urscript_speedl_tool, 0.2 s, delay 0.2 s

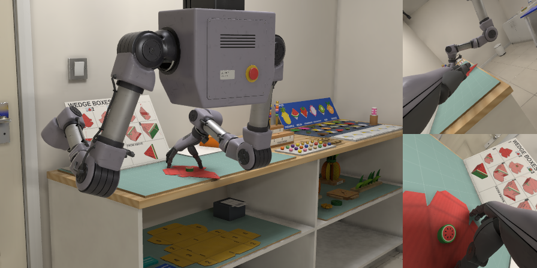R -64 476 2062, 3 96 26, -99 -1 15, 96, tips 15 -17 121, 26 109 122, 5 110 123, -17 110 120, -40 102 103. L -301 419 1699, 27 94 21, -74 34 -58, 29, tips 56 -104 74, 30 -143 97, 5 -153 102, -20 -145 98, -44 -122 85. Base. Camera 1297, 0 17 99, 100 0 0

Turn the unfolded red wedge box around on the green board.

speedl(in_tool([0.033, 0.039, -0.008, -0.19, 0.02, -0.71]), a=5) # right
rq_move(0) # right
set_thumb([0.000, 0.000, 0.000]) # right
set_index([0.000, 0.000, 0.000]) # right
set_middle([0.000, 0.000, 0.000]) # right
set_ring([0.000, 0.000, 0.000]) # right
set_little([0.000, 0.000, 0.000]) # right
speedl(in_tool([0.000, 0.000, 0.000, 0.00, 0.00, 0.00]), a=5) # left
rq_move(177) # left
set_thumb([0.000, 0.000, 0.000]) # left
set_index([0.000, 0.000, 0.000]) # left
set_middle([0.000, 0.000, 0.000]) # left
set_ring([0.000, 0.000, 0.000]) # left
set_little([0.000, 0.000, 0.000]) # left
set_base([0.000, 0.000, 0.00])
